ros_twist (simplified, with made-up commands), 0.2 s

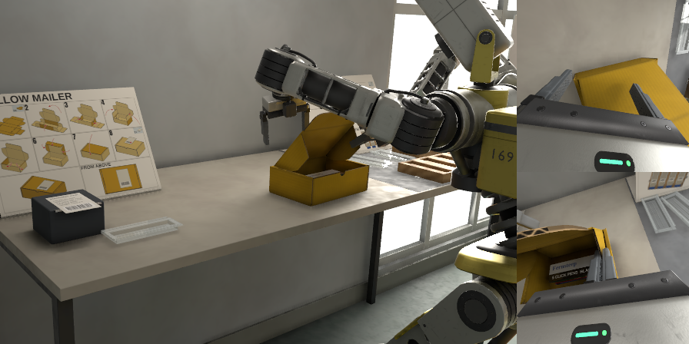R 449 -90 133, 83 3 -56, 2 -100 -3, 2. L 551 87 156, 17 -27 -95, -36 -91 19, 105. Base. Camera -599 1174 474, 73 -63 -26, -65 -76 4

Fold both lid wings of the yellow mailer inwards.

right_twist: {linear: {x: 0.000, y: 0.000, z: 0.000}, angular: {x: 0.00, y: 0.00, z: 0.00}}
right_gripper: {position: 0.000}
left_twist: {linear: {x: -0.008, y: -0.223, z: -0.077}, angular: {x: -0.08, y: 0.50, z: -0.39}}
left_gripper: {position: 0.105}
cmd_vel: {linear: {x: 0.000, y: 0.000}, angular: {z: 0.00}}
